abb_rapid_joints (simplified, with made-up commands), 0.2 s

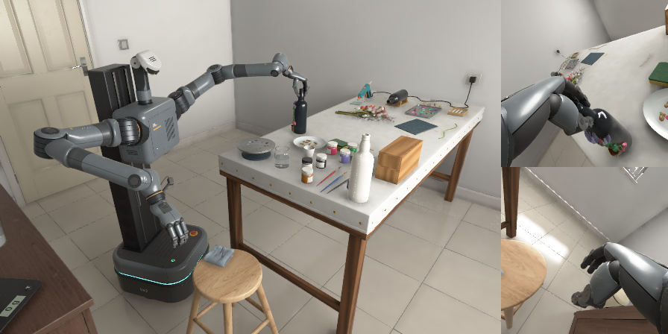R joints 102 130 -120 120 -113 44 -135, 424 -465 734, 0 0 -100, 90 -43 0, 53, tips 17 12 124, 27 82 125, 6 82 125, -16 82 121. L joints 104 89 -98 75 82 -60 43, 662 574 989, 10 6 -99, -84 -53 -12, 20, tips 17 -30 123, 25 -64 124, 6 -70 125, -14 -62 121. Torso joints 432. Camera 975 -1263 1458, -29 85 -45, 95 31 -2
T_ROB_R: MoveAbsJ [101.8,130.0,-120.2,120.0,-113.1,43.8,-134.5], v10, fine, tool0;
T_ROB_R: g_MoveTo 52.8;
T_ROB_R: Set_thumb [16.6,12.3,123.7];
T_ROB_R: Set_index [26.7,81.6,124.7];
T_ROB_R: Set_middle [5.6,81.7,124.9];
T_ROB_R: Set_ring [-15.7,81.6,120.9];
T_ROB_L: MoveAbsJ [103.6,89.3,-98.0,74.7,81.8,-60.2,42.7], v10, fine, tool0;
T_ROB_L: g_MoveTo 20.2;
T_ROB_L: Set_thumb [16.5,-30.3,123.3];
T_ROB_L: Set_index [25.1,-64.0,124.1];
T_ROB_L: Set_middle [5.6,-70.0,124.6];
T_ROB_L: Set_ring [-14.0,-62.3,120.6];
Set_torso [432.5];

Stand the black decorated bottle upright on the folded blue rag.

T_ROB_R: g_MoveTo 53.0;
T_ROB_R: Set_thumb [16.7,12.4,123.7];
T_ROB_R: Set_index [26.3,81.8,124.7];
T_ROB_R: Set_middle [5.6,82.1,124.9];
T_ROB_R: Set_ring [-15.3,82.2,120.8];
T_ROB_L: MoveAbsJ [103.7,89.2,-97.8,74.5,81.8,-60.4,42.6], v10, fine, tool0;
T_ROB_L: g_MoveTo 5.2;
T_ROB_L: Set_thumb [18.5,-47.3,118.3];
T_ROB_L: Set_index [24.1,-55.6,121.5];
T_ROB_L: Set_middle [5.6,-63.2,122.7];
T_ROB_L: Set_ring [-14.3,-62.2,120.6];
